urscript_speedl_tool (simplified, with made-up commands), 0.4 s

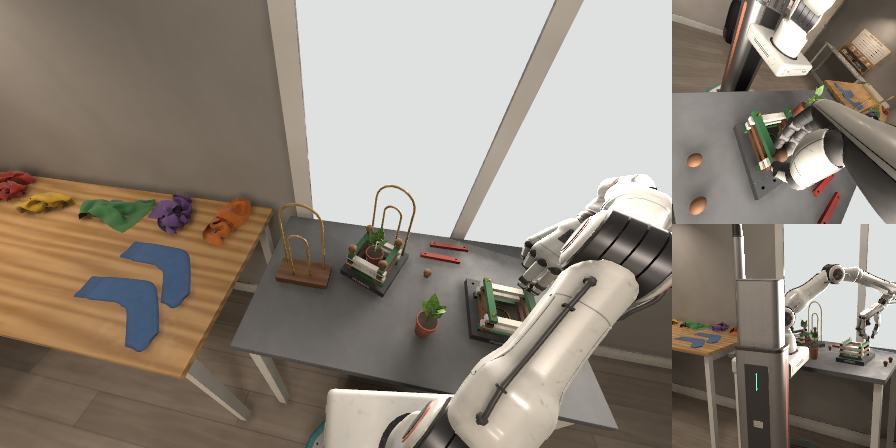R 565 646 414, -1 100 0, -90 -1 -43, 24, tips 22 44 176, 35 87 178, 8 91 178, -15 61 79, -31 60 72. Base. Camera 792, 0 70 71, 100 0 0

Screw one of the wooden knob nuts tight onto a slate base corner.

speedl(in_tool([-0.006, 0.000, 0.001, 0.01, 0.00, -1.79]), a=5)
rq_move(199)
set_thumb([-0.002, -0.002, 0.000])
set_index([-0.003, 0.005, 0.000])
set_middle([0.002, -0.001, 0.000])
set_ring([0.001, -0.006, 0.020])
set_little([0.000, -0.005, 0.015])
set_base([0.000, 0.000, 0.000])
